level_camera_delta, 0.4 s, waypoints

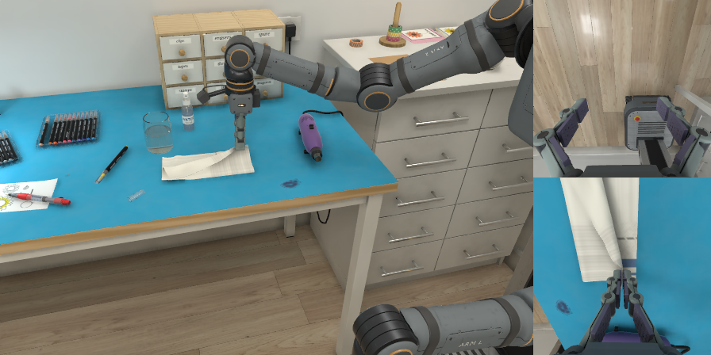R -62 577 965, -3 100 -1, -16 1 99, 2. L 157 731 353, 0 100 0, -25 0 97, 106. Camera 1367, 0 58 82, 100 -1 0

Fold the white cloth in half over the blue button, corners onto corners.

R504514505500500500503 L500500500500500500500
